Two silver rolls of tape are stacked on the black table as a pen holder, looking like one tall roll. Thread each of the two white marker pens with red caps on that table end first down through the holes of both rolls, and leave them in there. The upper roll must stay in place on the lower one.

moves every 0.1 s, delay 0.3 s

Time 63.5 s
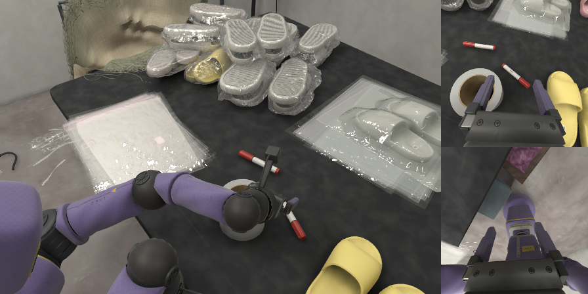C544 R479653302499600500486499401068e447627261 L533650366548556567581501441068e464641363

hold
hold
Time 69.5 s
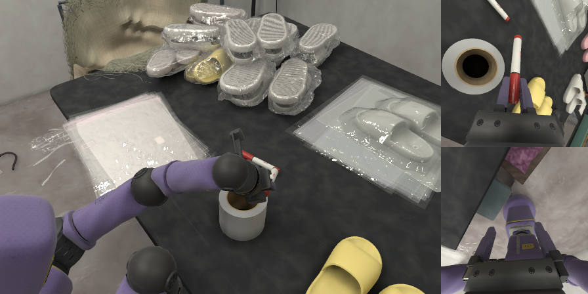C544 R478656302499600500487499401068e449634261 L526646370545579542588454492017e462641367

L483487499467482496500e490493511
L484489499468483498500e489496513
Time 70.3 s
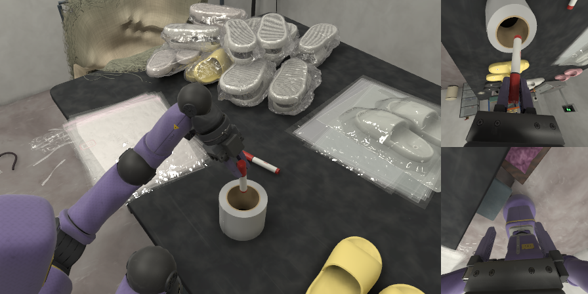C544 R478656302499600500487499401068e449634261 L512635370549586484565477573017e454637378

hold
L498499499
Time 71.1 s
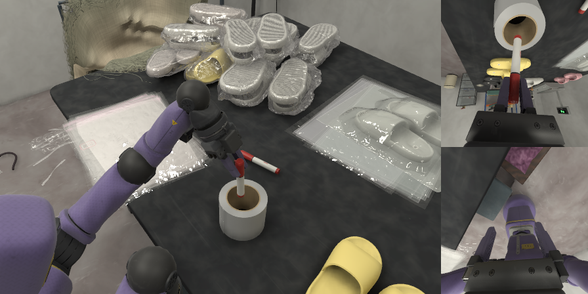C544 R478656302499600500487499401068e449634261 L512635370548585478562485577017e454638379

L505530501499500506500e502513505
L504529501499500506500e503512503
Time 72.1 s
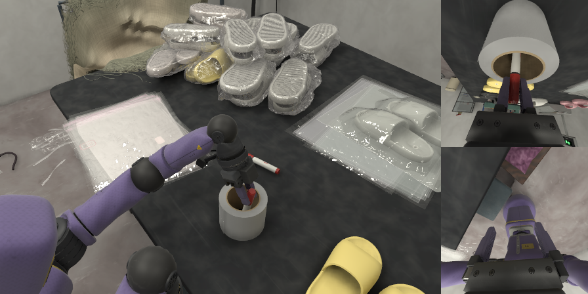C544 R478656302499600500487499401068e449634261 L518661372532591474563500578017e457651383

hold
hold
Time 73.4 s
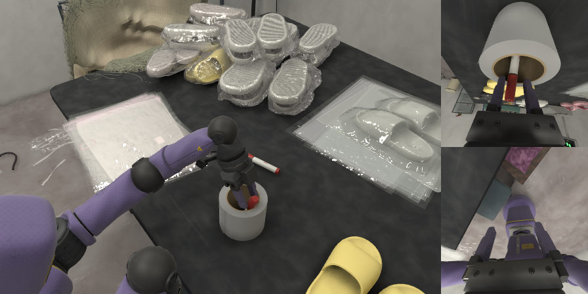C544 R478656302499600500487499401068e449634261 L518661371532591474563500577032e457651384

L491473510501502498500
L494481512504513492500
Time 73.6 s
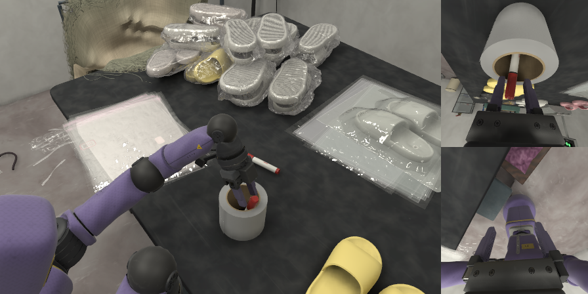C544 R478656302499600500487499401068e449634261 L517659372532591474563500578032e457651383

L498492513508526486500
L501500516510531483500
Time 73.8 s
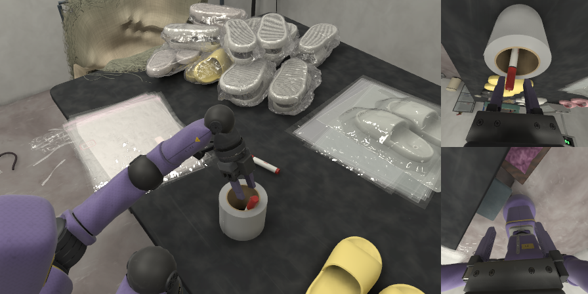C544 R478656302499600500487499401068e449634261 L516654374532591474564500577032e457647382

L501503517512531481500
L501504518513530480500
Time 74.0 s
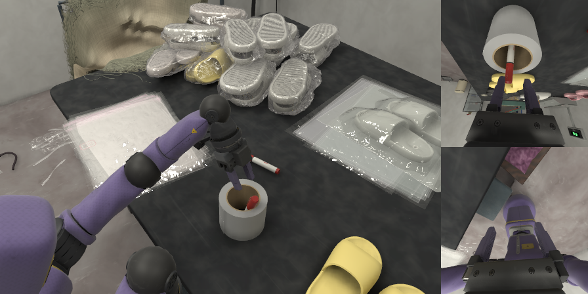C544 R478656302499600500487500401068e449634261 L515651377535589473573492567032e456644381

L501505519514530480512
L502506520516529480500
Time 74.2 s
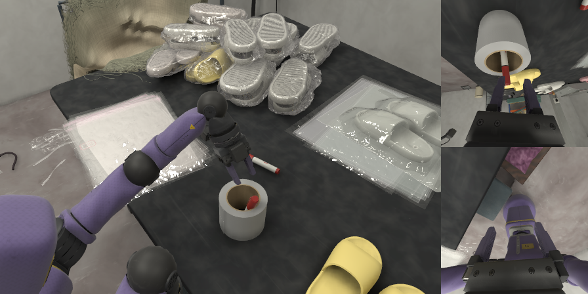C544 R478656302499600500487499401068e449634261 L516651381540587470585476547032e454645383

L502507520517527480500
L502508521519526480500
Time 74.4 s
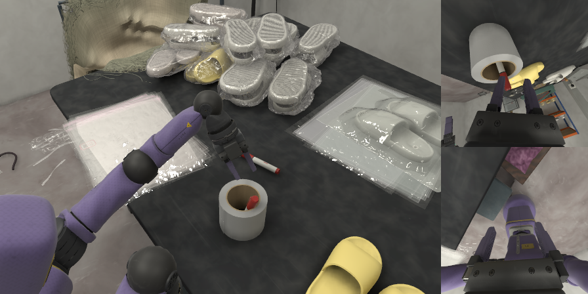C544 R478656302499600500487499401068e449634261 L516652385546583469588459523032e452648387

L502509523520525480500
L502511524521524480500
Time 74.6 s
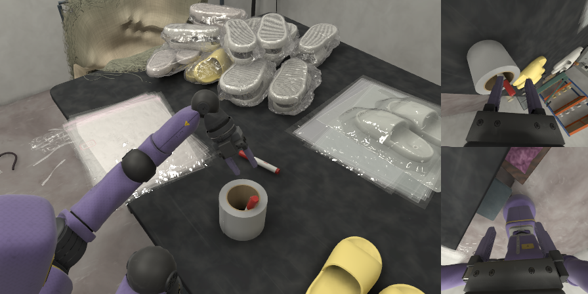C544 R478656302499600500487500401068e449634261 L517654390552580469583445497043e451650390

L501512524523523480500
L501513526525522481500
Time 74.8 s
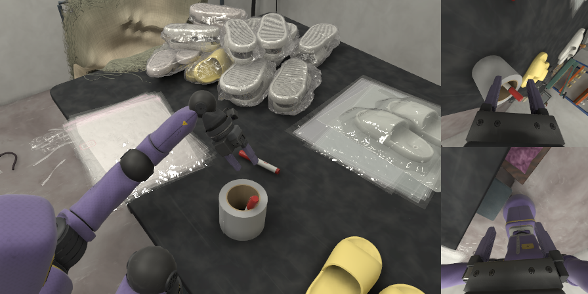C544 R478656302499600500487500401068e449634261 L518656395557576469571435473044e449653393

L501515527526520482500
L502517529527518482500
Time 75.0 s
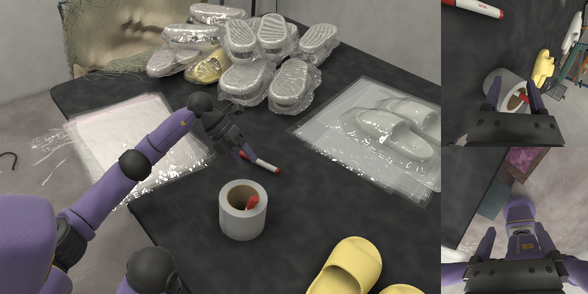C544 R478656302499600500487500401068e449634261 L519660402565571471549433445044e445657397

L501518531528517483500
L500520532530516485500
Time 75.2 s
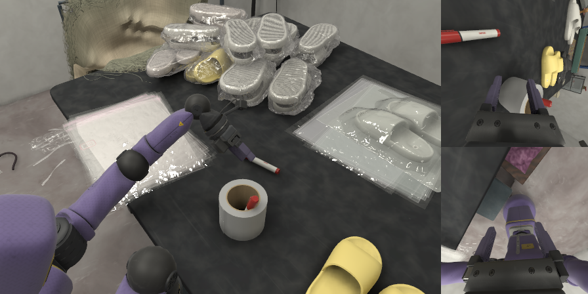C544 R478656302499600500487500401068e449634261 L519662407568568473534438430044e444658398

L499521533530514487500
L499520529525511490500
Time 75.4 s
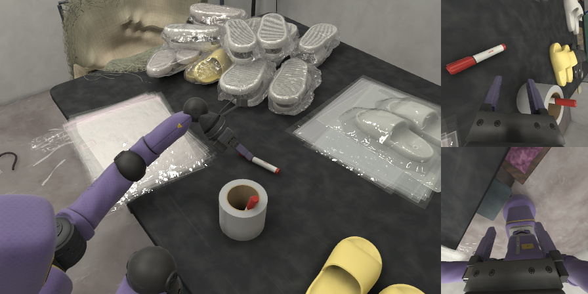C544 R478656302499600500487500401068e449634261 L520666414574564477516451415044e441661400

L498517523520508493500
L498512515514505496500
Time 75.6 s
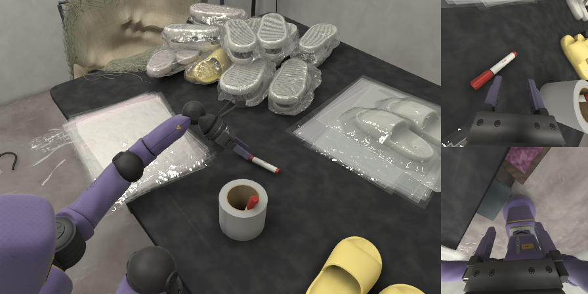C544 R478656302499600500487500401068e449634261 L520671421578560482501471404044e439663401

L498507509508502498500
L498502503504501499500
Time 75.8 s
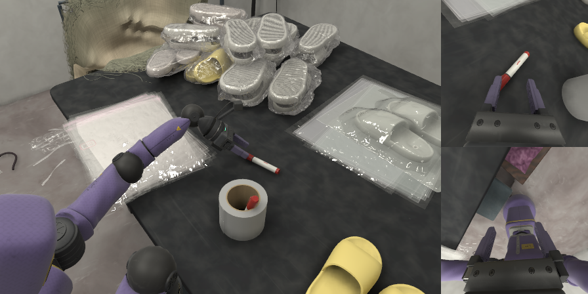C544 R478656302499600500487500401068e449634261 L520675428581557487492488401044e439664402

L498500499
hold
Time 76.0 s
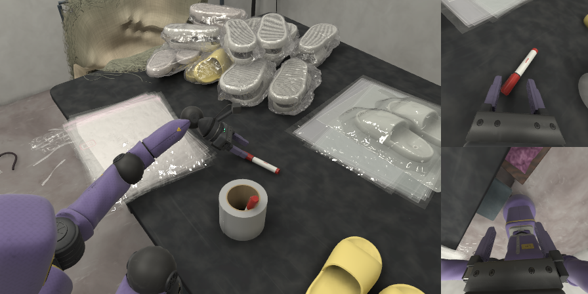C544 R478656302499600500487499401068e449634261 L520678431582557489489498401044e439665401

hold
L500504498
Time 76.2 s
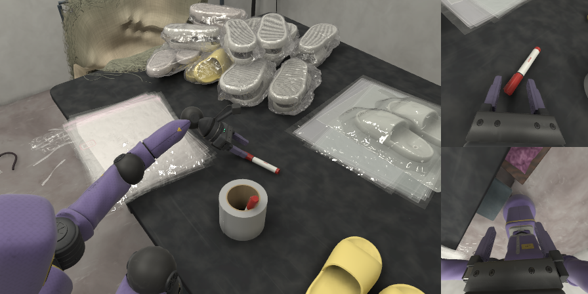C544 R478656302499600500487499401068e449634261 L520678432582556490488500401044e439665401

L502509497500500499500
L502511497
L500510498500501500500
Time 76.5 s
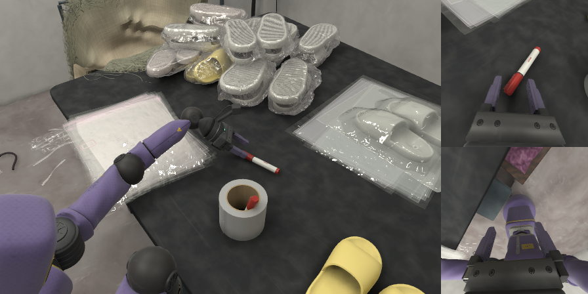C544 R478656302499600500487499401068e449634261 L520679432582556490488500401044e440665401

L499508497
L499505497500500500490
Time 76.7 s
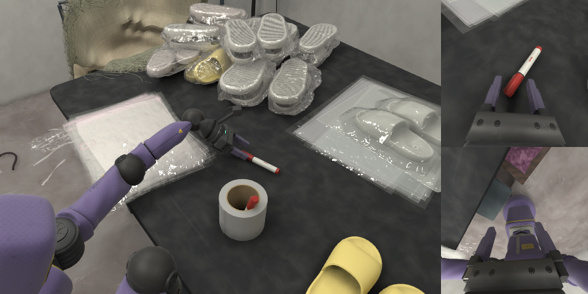C544 R478656302499600500487499401068e449634261 L522681432582556490488500401044e440667401

L498502498
L498500498500499500480
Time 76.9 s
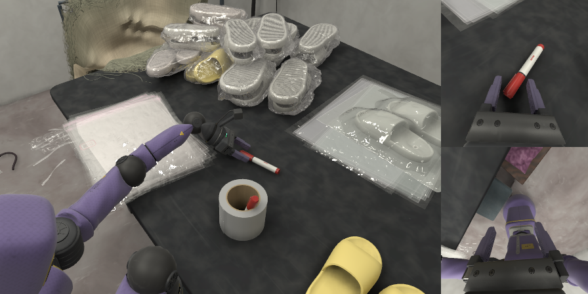C544 R478656302499600500487499401068e449634261 L522683432582556489487500401044e441667401

hold
hold
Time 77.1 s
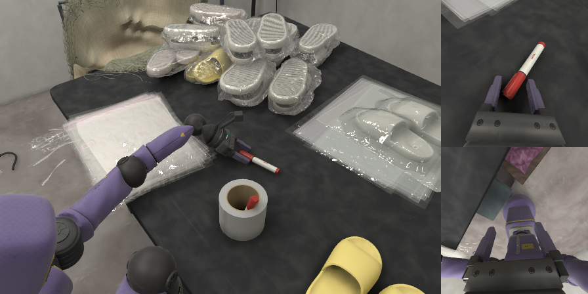C544 R478656302499600500487499401068e449634261 L522685432582556489487500401044e441667401

hold
L498500497500500500476
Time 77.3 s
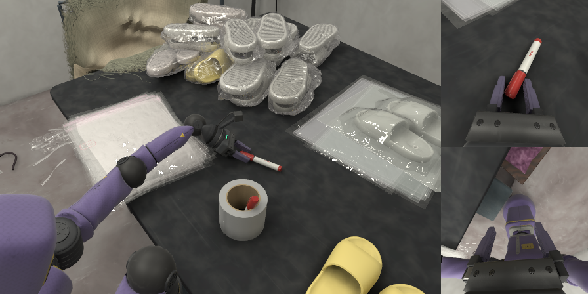C544 R478656302500600500487499401068e449634261 L522685432582556490488500401024e441667401

hold
hold
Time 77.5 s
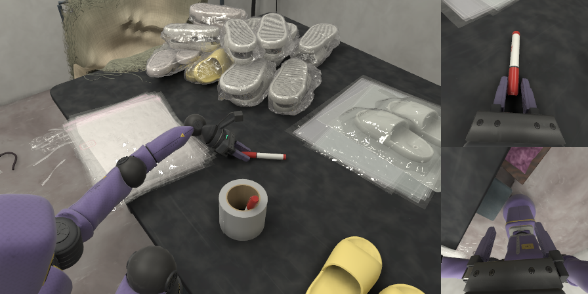C544 R478656302499600500487499401068e449634261 L522685432582556490488500401024e440667401

hold
L497497497
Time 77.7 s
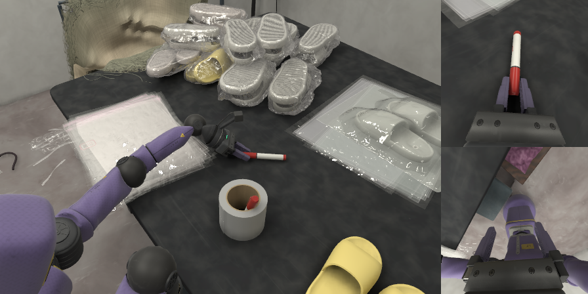C544 R478656302499600500487499401068e449634261 L522685432582556490488500401017e440667401

L496491497
L493481497
L490472497
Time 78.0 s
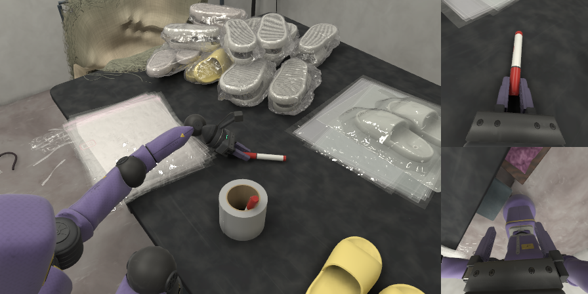C544 R478656302499600500487499401068e449634261 L522685432582556490488500401017e440667401

L488470497
L488472497
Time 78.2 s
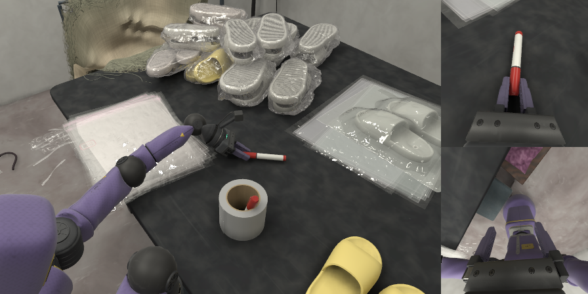C544 R479656302499600500486499401068e449634261 L522683432582556490488500401017e440667401

L490478497
L493485497
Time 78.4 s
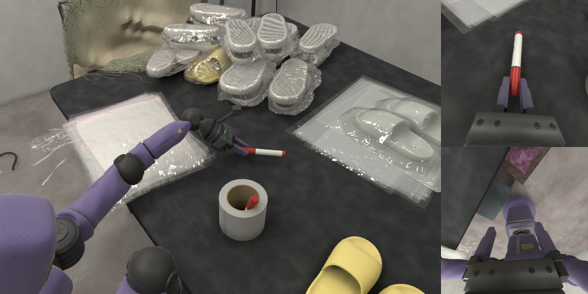C544 R478656302499600500486499401068e449634261 L520678432582556490488500401017e439665402

L496492498
L497496498
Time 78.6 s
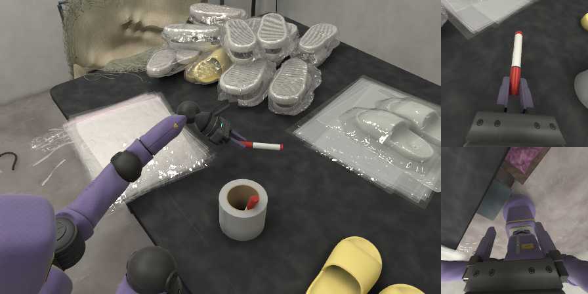C544 R478656302499600500487499401068e449634261 L518671431582556490488500401017e438663402

L498498498
hold
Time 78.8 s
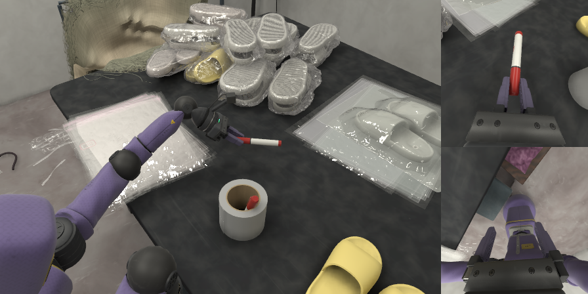C544 R478656302499600500487499401068e449634261 L516668431582556490488500401017e437662402

hold
hold
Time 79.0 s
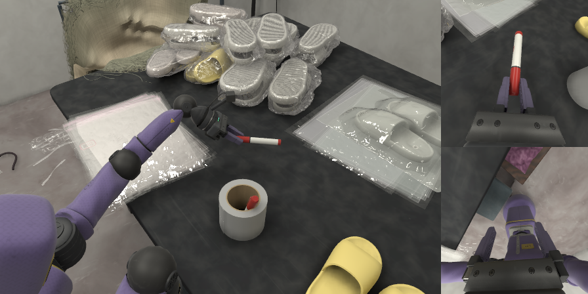C544 R478656302499600500487499401068e449634261 L516667431582556490488500401017e437662402

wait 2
L499499497
hold
L498499498
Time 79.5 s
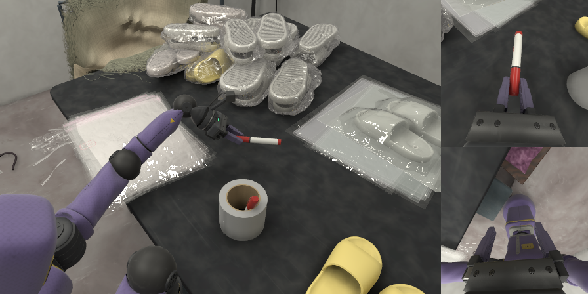C544 R478656302499600500487499401068e449634261 L516667431582556490488500401017e437662402

hold
L498499498501500499500
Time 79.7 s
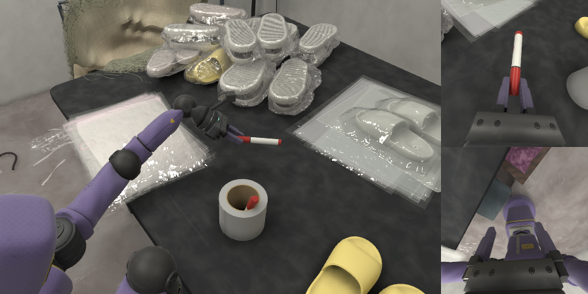C544 R478656302499600500487499401068e449634261 L517667431582556490488500401017e437662402

L497495495504504499500
L496490490509508500500
L496485484516514499500
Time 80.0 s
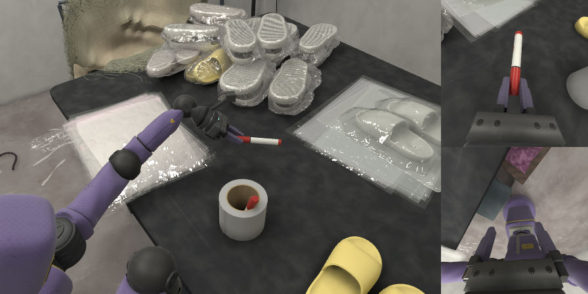C544 R478656302499600500487499401068e449634261 L516667431582556490488500401017e437662402

L495480479521519499500
L495477475525522498500
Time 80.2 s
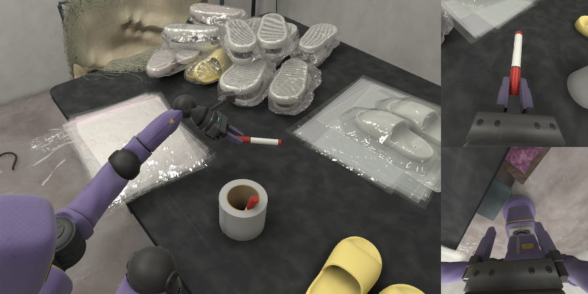C544 R478656302499600500487499401068e449634261 L516667430582556490486503401017e437662402

L494477473527524498500
L494478472528525498500
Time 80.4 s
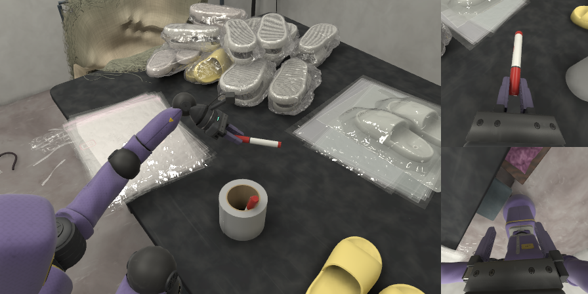C544 R478656302499600500487499401068e449634261 L516664427581557488476514404017e437661402

L494478472529524497500
L493478472529523497500
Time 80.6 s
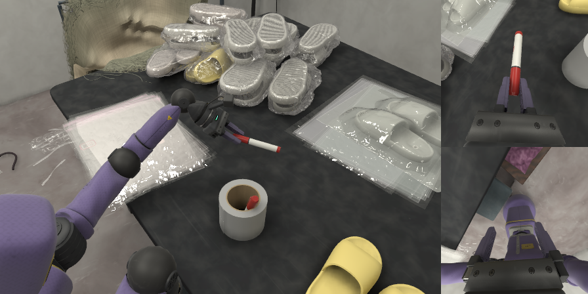C544 R478656302499600500487499401068e449634261 L515659422580559486461532414017e437660402

L493479472530523497500
L494481473530523497500
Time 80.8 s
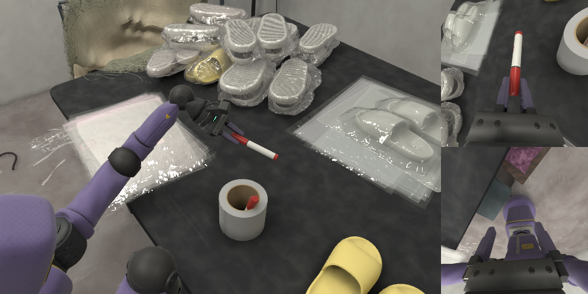C544 R478656302499600499487499401068e449634261 L514654416577561484447550432017e438659401

L494481473531523497500
L493482473531522498500
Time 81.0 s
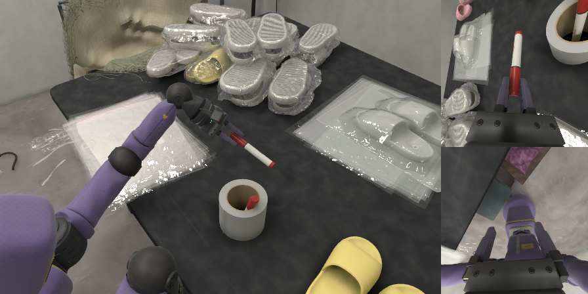C544 R478656302499600499487499401068e449634261 L513649411576563485438564455017e439657401

L493483473531521498500e505488494
L493483473532520498500e506489493
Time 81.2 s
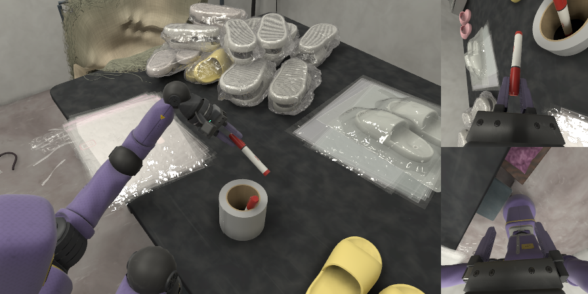C544 R478656302499600499487499401068e449634261 L512645405575565487434573482017e440656400

L493483474532520498500e509490491
L494484474532519499500e509490490
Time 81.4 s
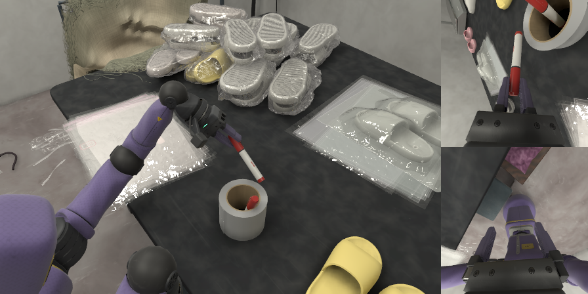C544 R478656302499600499487499401068e449634261 L510641399574567490434575512017e441654398

L494485475533518499500e508489490
L494485475534518499500
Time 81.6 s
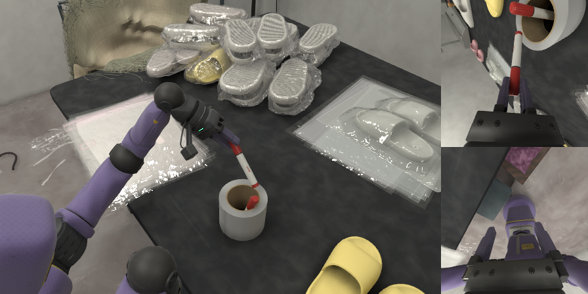C544 R478656302499600499487499401068e449634261 L509637393574567496440569540017e442651397

L494485476533516500500
L494487479528513501500
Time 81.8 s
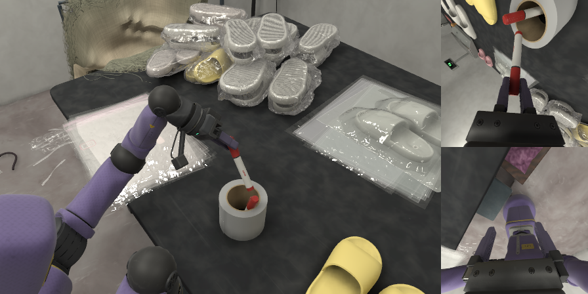C544 R478656302499600499487499401068e449634261 L508634388574567502448556564017e444649395

L495490483523510501500
L497493489516507500500
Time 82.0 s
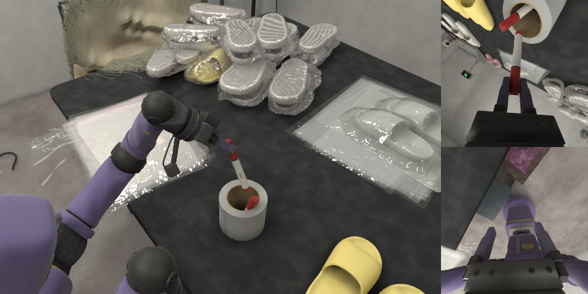C544 R478656302499600499487499401068e449634261 L507631382575565509458537583017e445646393

L498496493509504500500
L498498496504501500500
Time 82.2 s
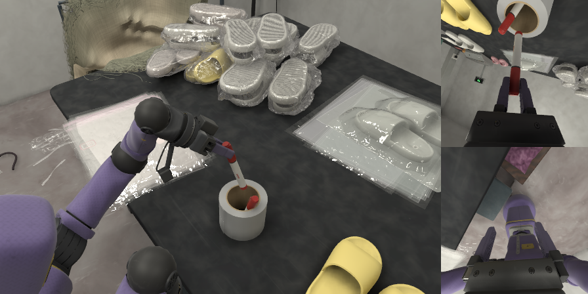C544 R478656302499600500487499401068e449634261 L506628377576563517469512594017e447643390

L498499498501500500500
hold
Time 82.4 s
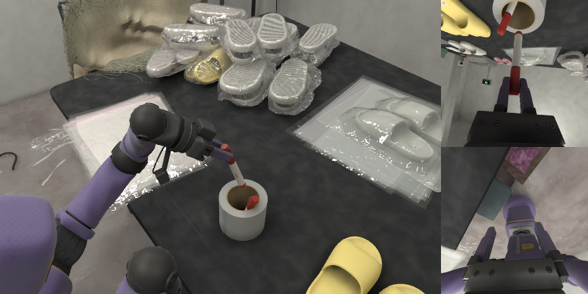C544 R478656302499600500487499401068e449634261 L505626375577561520473502596017e447642389

hold
hold
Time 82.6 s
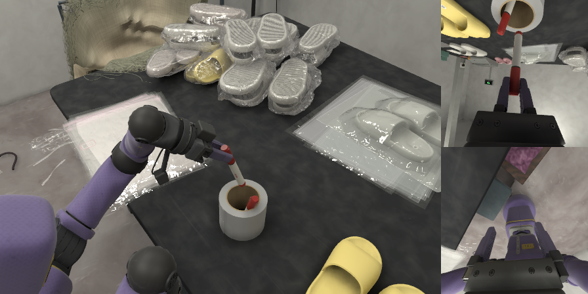C544 R478656302499600500487499401068e449634261 L505626374577561521474500596017e447642389

hold
L499499500
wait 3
